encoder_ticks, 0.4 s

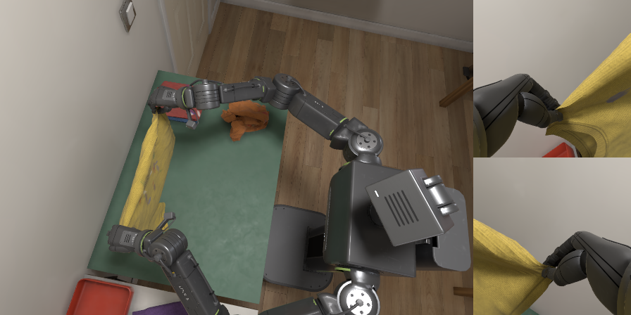R joints 79 37 -55 84 38 -67 40, 712 -209 353, 42 0 -91, 91 0 42, 0, tips 13 32 104, 19 43 106, 7 42 106, -10 38 103, -23 39 92. L joints 75 34 -59 87 31 -67 48, 708 168 310, 42 0 -91, -91 -1 -42, 0, tips 13 -30 105, 18 -42 106, 5 -43 106, -11 -38 103, -23 -40 92. Torso joints 708. Base. Camera 428 200 1155, 1 -36 -93, -98 -20 7
2942,2467,1417,3004,2477,1284,2503,0,13,32,104,19,43,106,7,42,106,-10,38,103,-23,39,92,2900,2431,1381,3033,2398,1284,2589,0,13,-30,105,18,-42,106,5,-43,106,-11,-38,103,-23,-40,92,708,0,0,2048

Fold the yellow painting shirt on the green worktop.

2975,2441,1426,2934,2468,1326,2466,0,18,67,84,15,22,95,4,32,100,-10,38,103,-23,40,92,2932,2392,1388,2969,2379,1317,2570,0,18,-68,83,15,-21,94,4,-31,99,-10,-39,103,-23,-40,92,708,0,0,2048
